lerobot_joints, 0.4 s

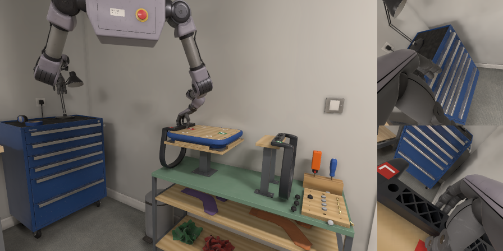R joints 4 25 80 58 -60 -59, 456 -364 1009, 3 4 -100, 72 69 5, 50, tips 15 15 124, 23 79 126, 5 79 126, -14 79 122, -34 76 109. L joints 24 24 90 24 -77 0, 592 425 1232, 0 0 -100, -100 0 0, 96, tips 15 12 123, 26 -105 124, 5 -106 125, -16 -106 122, -40 -102 103. Torso joints 779. Base. Camera -944 8 1263, 95 -28 -17, -28 -96 2
{"right_j1.pos": 3.6, "right_j2.pos": 24.7, "right_j3.pos": 79.7, "right_j4.pos": 58.4, "right_j5.pos": -60.0, "right_j6.pos": -58.8, "right_grip.pos": 52, "right_thumb_x.pos": 14.6, "right_thumb_y.pos": 14.7, "right_thumb_z.pos": 124.2, "right_index_x.pos": 23.4, "right_index_y.pos": 79.4, "right_index_z.pos": 125.8, "right_middle_x.pos": 5.0, "right_middle_y.pos": 79.4, "right_middle_z.pos": 125.8, "right_ring_x.pos": -13.6, "right_ring_y.pos": 78.7, "right_ring_z.pos": 122.2, "right_little_x.pos": -34.0, "right_little_y.pos": 75.5, "right_little_z.pos": 109.2, "left_j1.pos": 23.8, "left_j2.pos": 24.4, "left_j3.pos": 90.2, "left_j4.pos": 24.3, "left_j5.pos": -76.9, "left_j6.pos": 0.1, "left_grip.pos": 100, "left_thumb_x.pos": 15.0, "left_thumb_y.pos": 12.0, "left_thumb_z.pos": 123.1, "left_index_x.pos": 25.9, "left_index_y.pos": -105.4, "left_index_z.pos": 124.4, "left_middle_x.pos": 5.0, "left_middle_y.pos": -106.2, "left_middle_z.pos": 125.3, "left_ring_x.pos": -16.1, "left_ring_y.pos": -106.4, "left_ring_z.pos": 121.7, "left_little_x.pos": -39.7, "left_little_y.pos": -102.0, "left_little_z.pos": 103.2, "t1.pos": 779.0, "forward.pos": 0.0, "left.pos": 0.0, "turn_left.pos": 0.0}

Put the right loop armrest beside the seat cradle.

{"right_j1.pos": 3.5, "right_j2.pos": 24.7, "right_j3.pos": 79.9, "right_j4.pos": 58.4, "right_j5.pos": -60.1, "right_j6.pos": -58.7, "right_grip.pos": 51, "right_thumb_x.pos": 14.6, "right_thumb_y.pos": 13.9, "right_thumb_z.pos": 124.2, "right_index_x.pos": 23.5, "right_index_y.pos": 79.1, "right_index_z.pos": 125.6, "right_middle_x.pos": 5.0, "right_middle_y.pos": 78.5, "right_middle_z.pos": 125.0, "right_ring_x.pos": -13.6, "right_ring_y.pos": 78.7, "right_ring_z.pos": 121.2, "right_little_x.pos": -34.4, "right_little_y.pos": 78.9, "right_little_z.pos": 109.0, "left_j1.pos": 23.8, "left_j2.pos": 24.4, "left_j3.pos": 90.2, "left_j4.pos": 24.3, "left_j5.pos": -76.9, "left_j6.pos": 0.1, "left_grip.pos": 100, "left_thumb_x.pos": 15.0, "left_thumb_y.pos": 11.9, "left_thumb_z.pos": 123.1, "left_index_x.pos": 25.9, "left_index_y.pos": -105.4, "left_index_z.pos": 124.4, "left_middle_x.pos": 5.0, "left_middle_y.pos": -106.2, "left_middle_z.pos": 125.3, "left_ring_x.pos": -16.1, "left_ring_y.pos": -106.4, "left_ring_z.pos": 121.7, "left_little_x.pos": -39.7, "left_little_y.pos": -102.0, "left_little_z.pos": 103.2, "t1.pos": 779.0, "forward.pos": 0.0, "left.pos": 0.0, "turn_left.pos": 0.0}
